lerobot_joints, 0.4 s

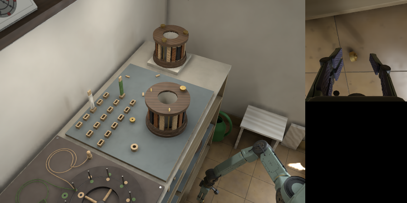R joints 42 77 -133 93 -106 41 -135, 654 48 58, 2 14 -99, 28 -95 -13, 60. Torso joints 231. Base. Camera 175 868 1916, 54 -43 -72, -63 -78 0
{"j1.pos": 41.6, "j2.pos": 77.1, "j3.pos": -133.0, "j4.pos": 93.0, "j5.pos": -106.3, "j6.pos": 41.3, "j7.pos": -135.0, "grip.pos": 50, "t1.pos": 230.9, "forward.pos": 0.0, "left.pos": 0.0, "turn_left.pos": 0.0}

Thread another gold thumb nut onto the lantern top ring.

{"j1.pos": 34.6, "j2.pos": 79.1, "j3.pos": -135.7, "j4.pos": 91.7, "j5.pos": -107.0, "j6.pos": 45.9, "j7.pos": -147.8, "grip.pos": 50, "t1.pos": 231.5, "forward.pos": 0.1, "left.pos": 0.0, "turn_left.pos": 0.0}
